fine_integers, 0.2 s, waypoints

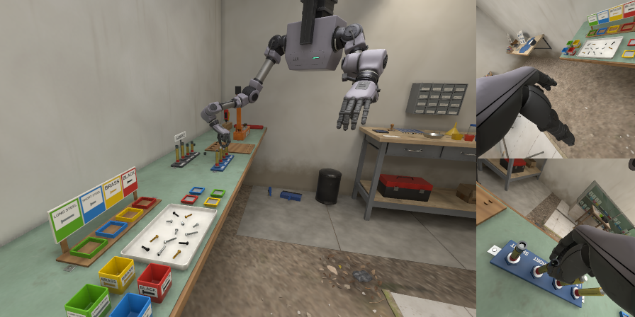R 397 -350 98, 4 1 -100, -46 89 -1, 11, tips 14 33 124, 22 59 125, 5 59 124, -12 43 56, -28 40 51. L 593 425 353, 0 0 -100, -100 0 0, 96, tips 15 12 123, 26 -105 124, 5 -106 125, -16 -106 122, -40 -102 103. Base. Camera 1387 642 464, -72 -63 -31, -66 75 2
39698,-35013,9792,-7331,30145,24,1118,1433,3293,12398,2154,5929,12486,500,5892,12434,-1174,4259,5620,-2772,4004,5066,59251,42454,35306,22213,-22213,8,9600,1502,1200,12308,2592,-10543,12443,500,-10620,12530,-1612,-10634,12168,-3972,-10203,10318,0,0,0

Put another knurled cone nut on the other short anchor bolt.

39630,-34879,9691,-6177,30593,86,0,1562,4559,12007,2155,5351,12311,500,5399,12271,-1171,4334,5539,-2731,3929,5118,59230,42495,35333,22213,-22213,4,9600,1500,1195,12310,2592,-10540,12445,500,-10616,12531,-1612,-10633,12168,-3972,-10201,10319,-8,-6,0
